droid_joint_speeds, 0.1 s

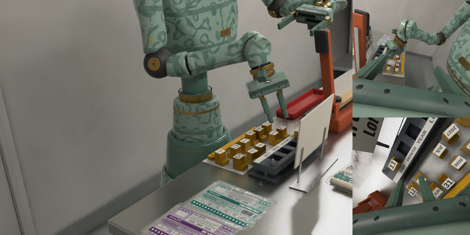R joints 7 11 -22 104 35 -104 -74, 426 -187 91, 36 -4 -93, -72 -65 -25, 33. L joints 22 29 -27 100 135 -92 140, 370 62 287, -20 -95 -25, -98 19 7, 110. Torso joints 470. Base. Camera 973 -1316 617, -59 72 -38, 79 60 -8

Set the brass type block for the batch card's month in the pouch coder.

[-0.14, -0.73, 0.68, -0.01, 0.14, -0.97, 1.19, 0.70, 0.00, 0.00, 0.00, 0.00, 0.00, 0.00, 0.01, 0.00, -0.002, 0.000, 0.000, 0.00]
